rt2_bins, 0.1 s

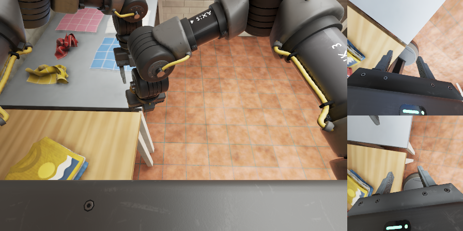R 438 109 152, 27 26 -93, 35 -92 -16, 65. L 566 157 152, -23 8 -97, 35 -92 -16, 64. Base. Head 0 60. Camera 115 -1 644, 50 0 -87, 0 -100 0

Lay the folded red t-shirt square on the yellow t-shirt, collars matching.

0 128 128 128 128 128 128 105 128 128 128 128 128 128 106 128 128 132 128 128
